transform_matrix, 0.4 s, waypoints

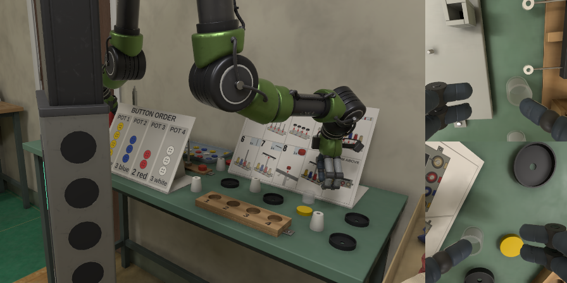R 495 -154 71, -3 -4 -100, -48 -87 5, 46, tips 0 -32 130, 12 31 131, -12 31 131. L 71 631 68, -5 -2 -100, 97 26 -5, 46, tips 0 32 129, 12 -31 131, -12 -31 131. Base. Camera -186 -779 429, 45 85 -27, 89 -46 3
right matrix: 0.875 -0.483 -0.027 0.495 -0.483 -0.875 -0.040 -0.154 -0.004 0.048 -0.999 0.071; gripper: 0.046; thumb: 0.000 -0.032 0.130; index: 0.012 0.031 0.131; middle: -0.012 0.031 0.131
left matrix: -0.256 0.966 -0.047 0.071 0.967 0.255 -0.016 0.631 -0.003 -0.050 -0.999 0.068; gripper: 0.046; thumb: 0.000 0.032 0.129; index: 0.012 -0.031 0.131; middle: -0.012 -0.031 0.131
base: 0.000 0.000 0.000

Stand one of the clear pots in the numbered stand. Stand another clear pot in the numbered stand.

right matrix: 0.907 -0.421 -0.016 0.487 -0.422 -0.906 -0.041 -0.108 0.003 0.044 -0.999 0.071
left matrix: -0.348 0.937 -0.041 0.105 0.938 0.347 -0.012 0.627 0.003 -0.043 -0.999 0.070; index: 0.012 -0.031 0.130; middle: -0.012 -0.031 0.130
